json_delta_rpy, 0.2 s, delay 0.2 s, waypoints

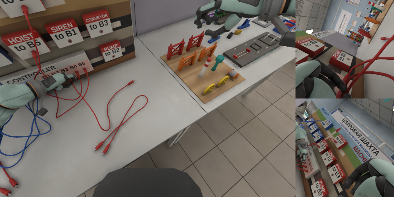R 494 -136 316, 26 44 -86, 24 83 50, 7, tips 15 26 91, 15 53 92, 5 36 62. L 530 324 68, 56 -19 -80, -52 67 -53, 0, tips 14 -32 90, 16 -45 92, 6 -38 53. Base. Head 0 46. Camera 177 0 502, 52 0 -85, 0 -100 0

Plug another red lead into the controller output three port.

{"right": {"position": {"x": -0.1, "y": -0.2, "z": 0.0}, "grip": 0.09, "thumb": {"thumb_x": 0.1, "thumb_y": 0.1, "thumb_z": 0.0}, "index": {"index_x": -0.3, "index_y": 0.2, "index_z": -0.2}, "middle": {"middle_x": 0.0, "middle_y": 0.1, "middle_z": 0.7}}, "left": {"position": {"x": 6.0, "y": 5.4, "z": 0.8}, "thumb": {"thumb_x": 1.2, "thumb_y": -5.8, "thumb_z": -3.0}, "index": {"index_x": 0.9, "index_y": 5.1, "index_z": -2.9}, "middle": {"middle_x": 0.0, "middle_y": 0.0, "middle_z": -0.1}}, "base": {"forward": 0.0, "left": -0.2, "turn_left": 0.0}, "head": {"pan": 0.9, "tilt": -0.1}}
